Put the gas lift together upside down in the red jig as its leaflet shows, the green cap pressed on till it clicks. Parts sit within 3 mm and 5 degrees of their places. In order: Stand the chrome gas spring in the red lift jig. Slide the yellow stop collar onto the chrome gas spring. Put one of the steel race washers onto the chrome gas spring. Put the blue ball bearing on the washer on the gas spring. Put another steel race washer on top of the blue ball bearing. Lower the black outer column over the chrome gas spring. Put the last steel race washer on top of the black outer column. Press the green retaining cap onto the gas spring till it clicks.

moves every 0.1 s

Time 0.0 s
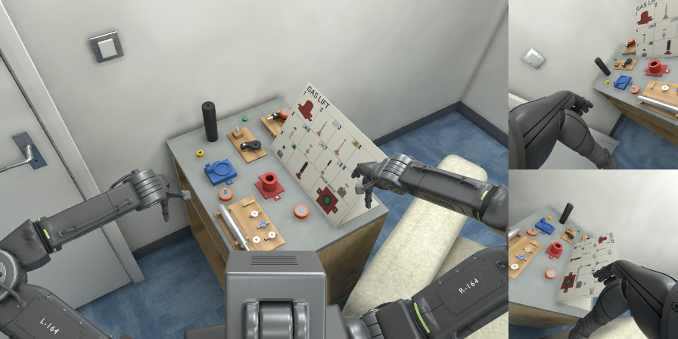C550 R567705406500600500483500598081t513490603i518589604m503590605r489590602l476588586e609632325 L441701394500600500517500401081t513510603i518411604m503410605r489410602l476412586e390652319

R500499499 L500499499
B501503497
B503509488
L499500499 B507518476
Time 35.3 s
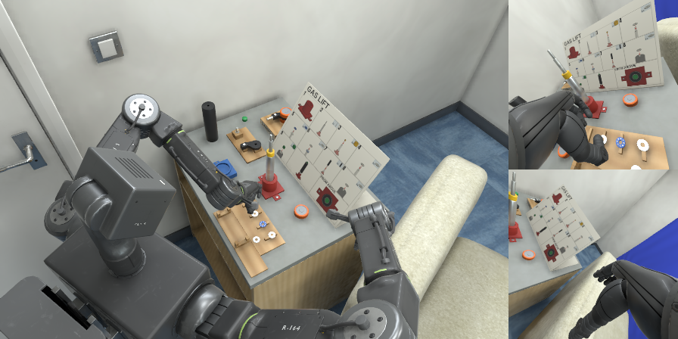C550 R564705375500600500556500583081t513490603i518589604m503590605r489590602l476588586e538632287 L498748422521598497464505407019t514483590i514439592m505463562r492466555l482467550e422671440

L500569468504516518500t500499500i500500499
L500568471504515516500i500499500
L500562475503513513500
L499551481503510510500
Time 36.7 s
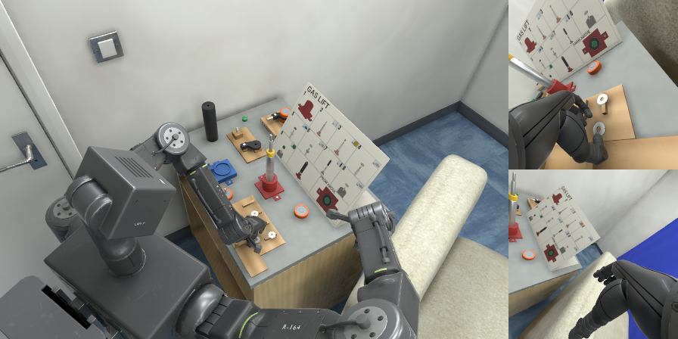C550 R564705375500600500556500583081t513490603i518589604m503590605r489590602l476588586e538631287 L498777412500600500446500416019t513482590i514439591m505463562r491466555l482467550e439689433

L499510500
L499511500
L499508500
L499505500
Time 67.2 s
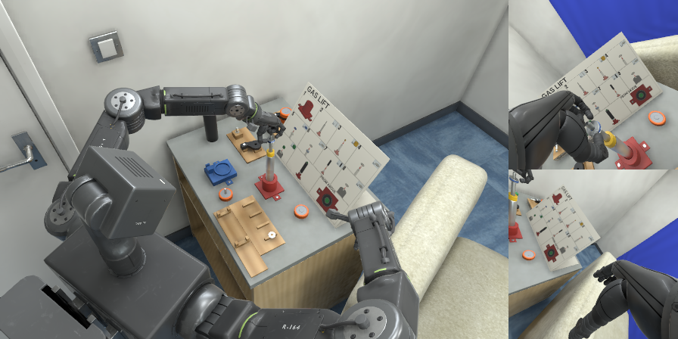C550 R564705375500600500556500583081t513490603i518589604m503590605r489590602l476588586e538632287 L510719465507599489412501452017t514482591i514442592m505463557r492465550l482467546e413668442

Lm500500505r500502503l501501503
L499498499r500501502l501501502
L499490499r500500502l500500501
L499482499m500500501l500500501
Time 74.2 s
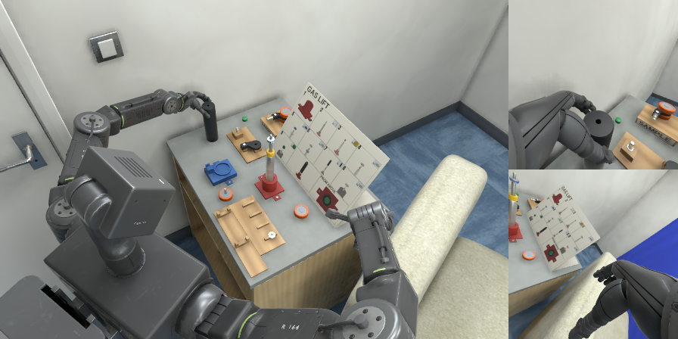C550 R564705375500600500556500583081t513490603i518589604m503590605r489590602l476588586e538632287 L452742529568573505507500400065t512500605i520423606m505423605r492466555l482467550e384690443

Lm500505500
Lt500498500i500504500m500505500
Lt500498500i500504500m500505500
Li500504500m500505500
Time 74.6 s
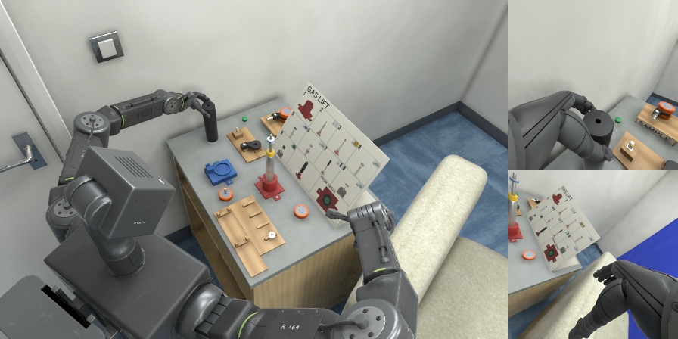C550 R564705375500600500556500583081t513490603i518589604m503590605r489590602l476588586e538632287 L452742529568573505507500400058t513498605i520427606m505428605r492466555l482467550e384690443

Lt500498500i500504500m500505500
Li500504500m500505500
Lt500498500i500505500m501500500
Li500504500m500499500
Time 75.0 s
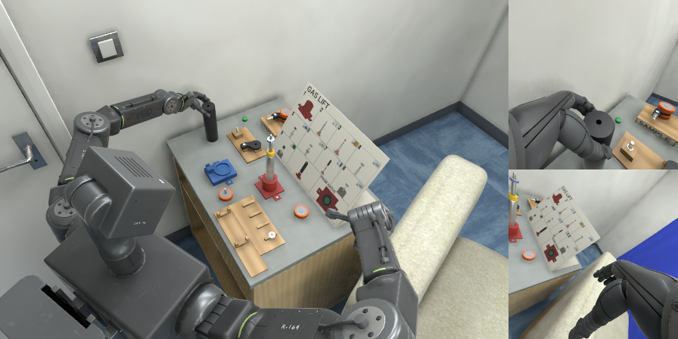C550 R564705375500600500556500583081t513490603i518589604m503590605r489590602l476588586e538632287 L452742529568573505507500400051t513496605i520432606m505432605r492466555l482467550e384690443

Li500505500
Lt500498500i500499500
Li500499500
hold
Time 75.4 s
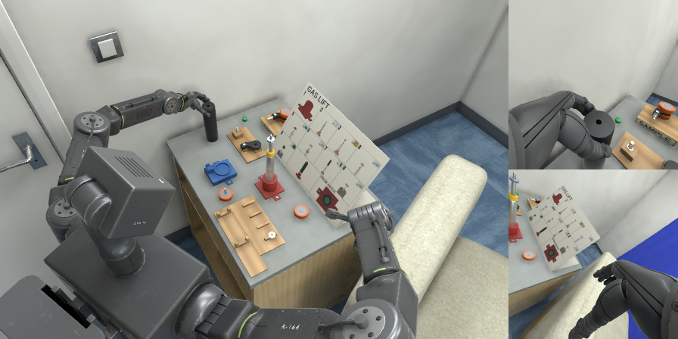C550 R564705375500600500556500583081t513490603i518589604m503590605r489590602l476588586e538632287 L452742529568573505507500400050t513494605i520432606m505431605r492466555l482467550e384690443

Lt500498500
Lt500498500
hold
Lt500498500
Lt500497500
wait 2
Li500502499m500502499
Lt500489499i499507499m500507499r500500498l500499499
Lt501481497i499511499m500510498l501500498
Lt501478496i499511499m500510498r500500497l501500498
Lt502477495i499513498m500512497l501500498
Li499514498m500513497r500500498l500500498
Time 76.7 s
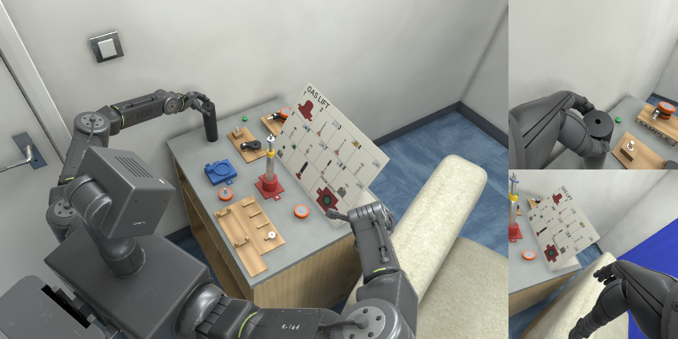C550 R564705375500600500556500583081t513490603i518589604m503590605r489590602l476588586e538632287 L452742529568573505507500400043t513488605i520433605m505433605r492466552l483467547e384690443

Lr500500498l500500498
Lr500500498l500500498
hold
Lt502476495i498512498r500500498l500499498
hold
L499495499e503494501
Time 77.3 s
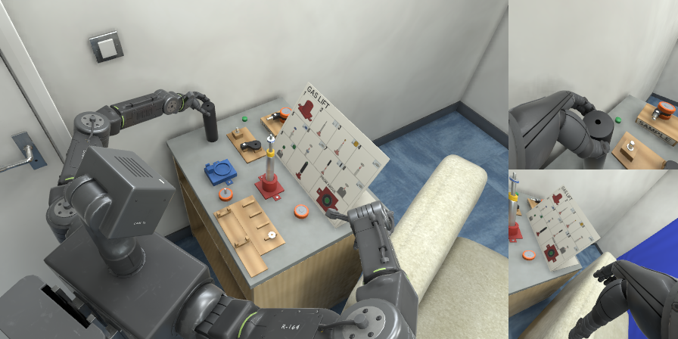C550 R564705375500600500556500583081t513490603i518589604m503590605r489590602l476588586e538632287 L452742529568573505507500400042t513489605i520434605m505434605r492466549l482466544e384690443

L500490498r499499499l500499499e501493501
L501478496e497487501
L504465494501501500500e493480500
L507449489501502500500
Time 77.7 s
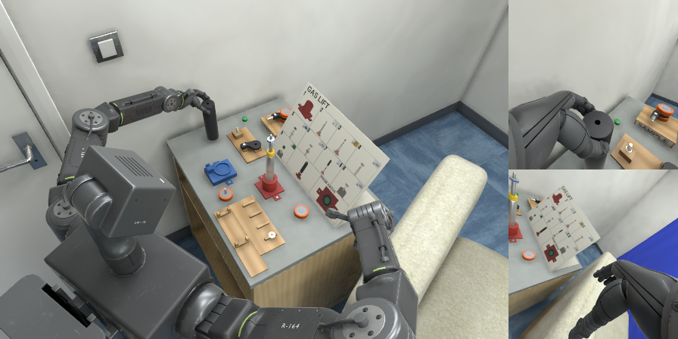C550 R564705375500600500556500583081t513490603i518589604m503590605r489590602l476588586e538632287 L453738529568573505507500400042t512489605i520434605m505434605r491466548l482465543e383686443

L510437485500503500500r500499499
L514429481500503500500
L516425479500504500500
L517423478500504500500e494469495
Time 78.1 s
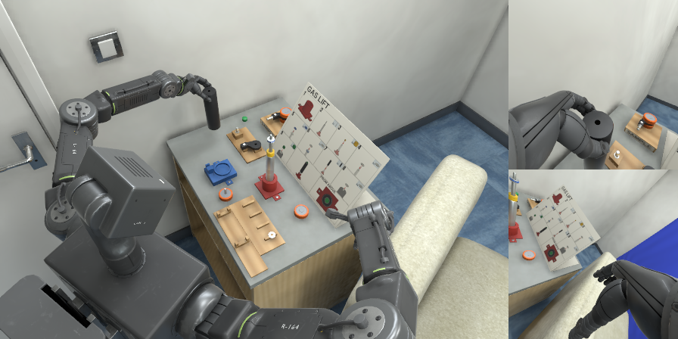C550 R564705375500600500556500583081t513490603i518589604m503590605r489590602l476588586e538632287 L457719525568573503504500400042t512489605i520434605m505434605r491465547l482465543e379677442

L518422477500505500500e499467495
L518421477500505500500
L519422477500505499500
L519422477500505499500
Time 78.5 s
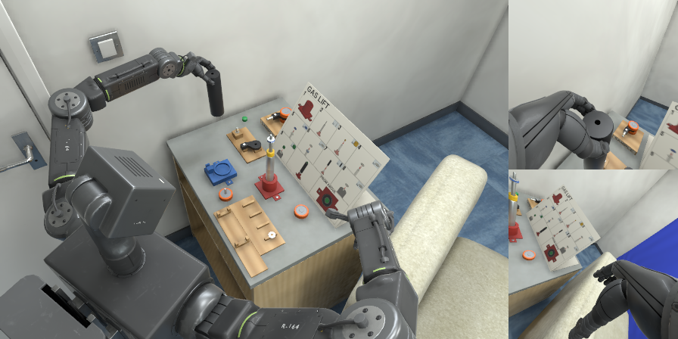C550 R564705375500600500556500583081t513490603i518589604m503590605r489590602l476588586e538632287 L462696518568573500500500400042t512489605i520434605m505434605r491465547l482465543e379667440

L519424476500505500500
L521431473500505500500e514472495
L526441467500505500500e514473494
L533457459500505500500e513476494
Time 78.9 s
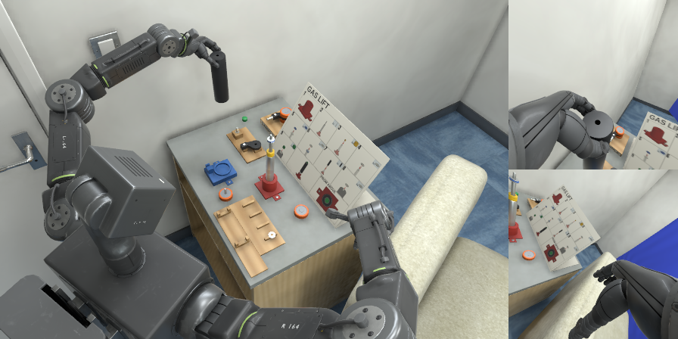C550 R564705375500600500556500583081t513490603i518589604m503590605r489590602l476588586e538632287 L469675511568573496495500400042t512489605i520434605m505434605r491465547l482465543e382659439

L540472452500505500500e513480495
L546486446500504500500e514483495
L549494442500504500500t504476495r500499499e517484496
L551498440500504500500e520485496
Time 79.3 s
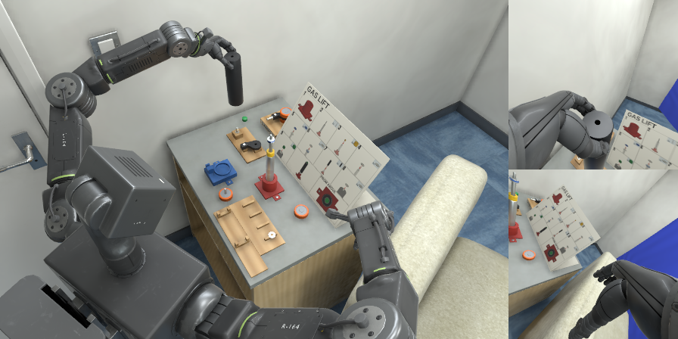C550 R564705375500600500556500583081t513490603i518589604m503590605r489590602l476588586e538632287 L482668496568573494490500400042t512489605i520434605m505434605r491465547l482465543e386653437

L552499439500505500500e524484495
L551500439500505500500e528484495
L549502441500505499500e530485494
L543504447500504499500
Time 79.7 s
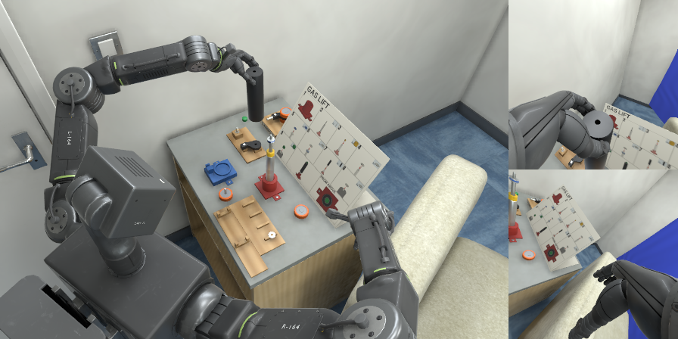C550 R564705375500600500556500583081t513490603i518589604m503590605r489590602l476588586e538632287 L498669478567573491486500401042t513489605i520434605m505434605r492464547l482465543e393648436

L536506456500504499500
L524507469
L514508481
L506506491
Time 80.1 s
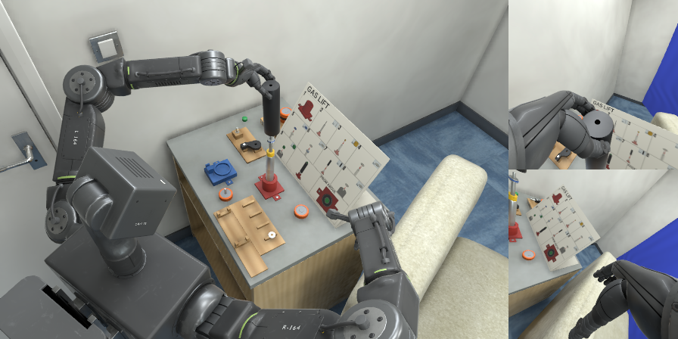C550 R564705375500600500556500583081t513490603i518589604m503590605r489590602l476588586e538632287 L508671467567573489483501402042t513489605i520434605m505434605r492464547l482465543e400646435

L501504495
hold
hold
hold
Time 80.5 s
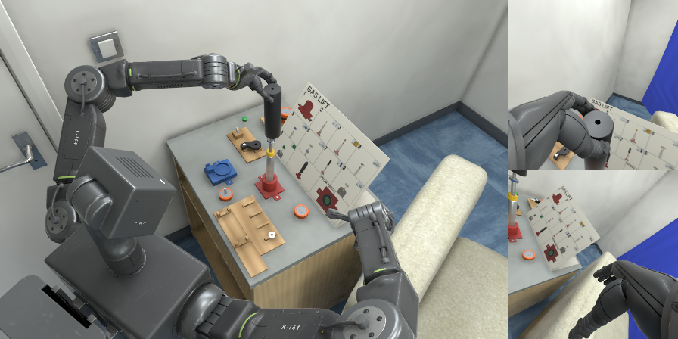C550 R564705375500600500556500583081t513490603i518589604m503590605r489590602l476588586e538632287 L509672466567573488482500402042t513489605i520434605m505434605r492464547l482465543e400646435

hold
hold
hold
hold
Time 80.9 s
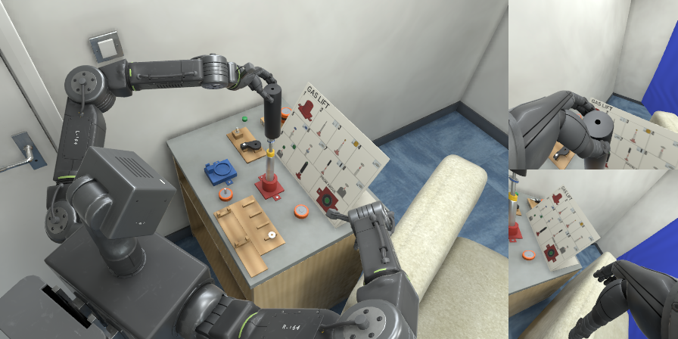C550 R564705375500600500556500583081t513490603i518589604m503590605r489590602l476588586e538632287 L509672466567573488482500402042t513489605i520434605m505434605r492464547l482465543e400646435

L497498500
hold
hold
Lt501476495
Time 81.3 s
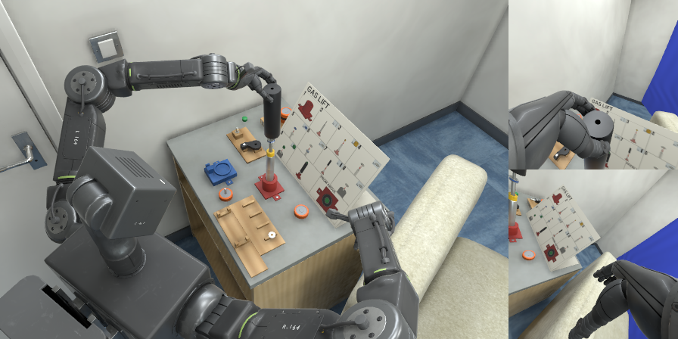C550 R564705375500600500556500583081t513490603i518589604m503590605r489590602l476588586e538632287 L509672466567573488482500402042t513489605i520434605m505434605r492464547l482465543e400646435

hold
hold
L499501500500500501500
L499505500500500502500
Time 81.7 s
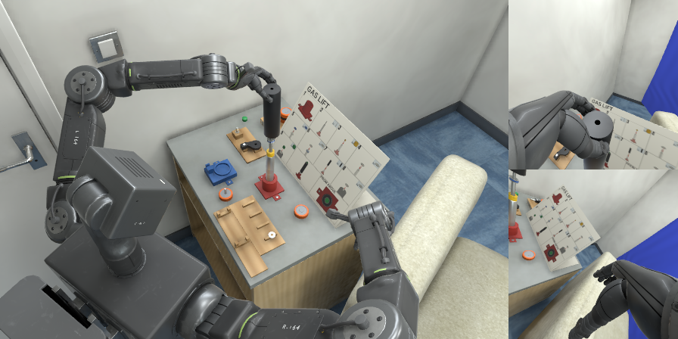C550 R564705375500600500556500583081t513490603i518589604m503590605r489590602l476588586e538632287 L509673466567573488482500402042t512489605i520434605m505434605r492464547l482465543e400646435

L500514500501500502500
L499524500501500502500
L499537500e503510506
L498548500e502515508
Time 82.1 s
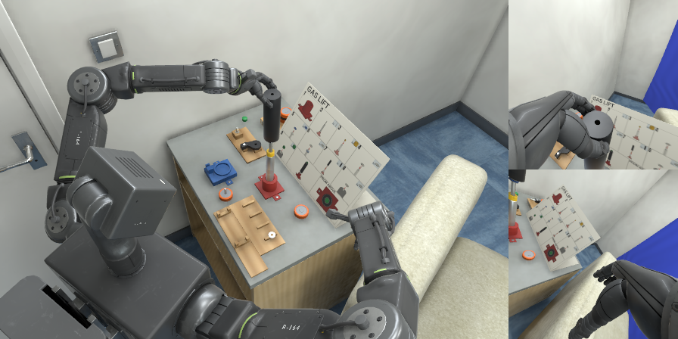C550 R564705375500600500556500583081t513490603i518589604m503590605r489590602l476588586e538632287 L509679467566575489482501402042t512489605i520434605m505434605r492464547l482465543e401648436

L498557499e503519509
L498562499e504523510
L498563499t504476495
L498563499
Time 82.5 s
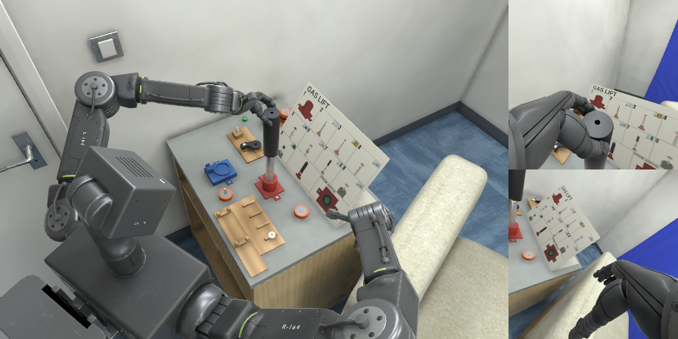C550 R564705375500600500556500583081t513490603i518589604m503590605r489590602l476588586e538632287 L509697467565575489482501402042t512489605i520434605m505434605r492464547l482465543e401654439

L498558498
L498551498e506527508
L498538499
L498527499
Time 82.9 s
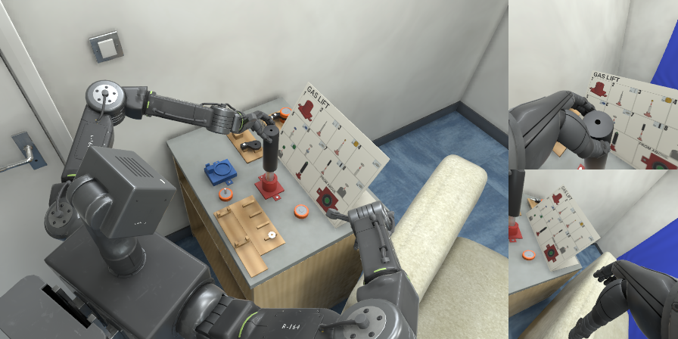C550 R564705375500600500556500583081t513490603i518589604m503590605r489590602l476588586e538632287 L509714467565575489482501402042t513489605i520434605m505434605r492464547l482465543e403663442

L498518499
L498514499
L498511499
L499508499
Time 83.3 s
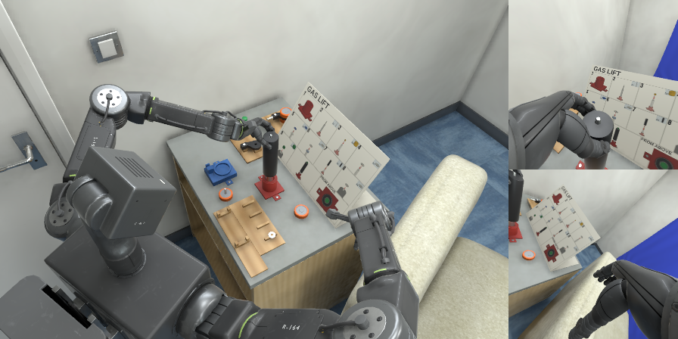C550 R564705375500600500556500583081t513490603i518589604m503590605r489590602l476588586e538632287 L509720467565575489482501402042t513489605i520434605m505434605r492464547l482465543e403666443

hold
Lt501476495i500512498
hold
hold
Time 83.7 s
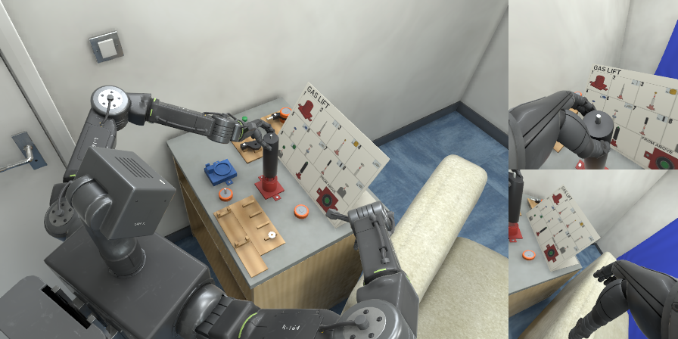C550 R564705375500600500556500583081t513490603i518589604m503590605r489590602l476588586e538632287 L509721466565575489482501402042t513489605i520434605m505434605r492464547l482465543e404667443

hold
L498499500
L499499499t501482497i499509499m500509498
L499498499t500494500i500503500m500503500
Lt500501500i500499500m500499500
Lt500501500i500499500m500499500
Lt500501500i500498500m500498500
Lt500502500i500498500m500498500
Lt500505500i500494500m500494500r500501501l500500501
